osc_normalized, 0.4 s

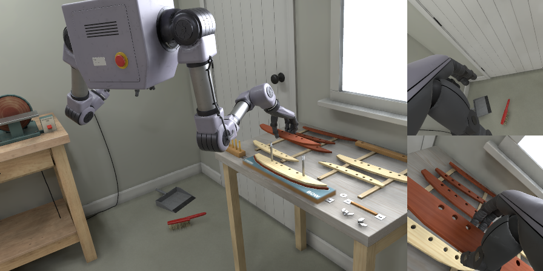R 470 -326 115, 0 0 -100, 87 -50 0, 42, tips 15 19 124, 23 76 125, 5 76 125, -13 75 122, -33 70 110. L 460 354 294, 1 0 -100, -100 1 -1, 96, tips 15 12 123, 26 -105 124, 5 -106 125, -16 -106 122, -39 -100 104. Base. Camera -822 -740 661, 79 49 -36, 48 -87 -13

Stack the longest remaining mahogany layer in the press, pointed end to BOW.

[-0.528, -0.147, 0.161, 0.002, 0.004, 0.013, 0.43, 0.000, 0.000, 0.000, 0.000, 0.000, 0.000, 0.000, 0.000, 0.000, 0.000, 0.000, 0.000, 0.000, 0.000, 0.000, 0.000, 0.000, 0.000, 0.000, 0.000, 0.000, -1.00, 0.000, 0.000, 0.000, 0.000, 0.000, 0.000, 0.000, 0.000, 0.000, 0.000, 0.000, 0.000, 0.000, 0.000, 0.000, 0.000, 0.000, 0.000]
